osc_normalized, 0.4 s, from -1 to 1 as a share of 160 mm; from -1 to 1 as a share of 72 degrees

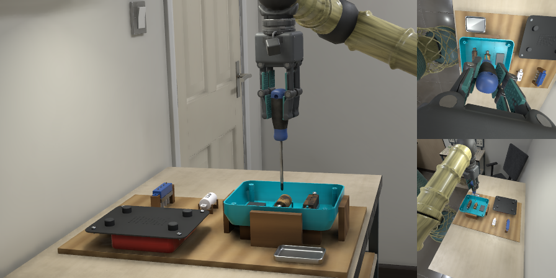R 594 65 1121, 0 1 -100, 96 -29 0, 31. Base. Camera 394 1362 1339, 25 -95 -20, -97 -25 -4

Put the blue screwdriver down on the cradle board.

[-0.223, -0.290, 0.023, 0.036, -0.025, -0.382, 1.00, 0.000, 0.000, 0.000]
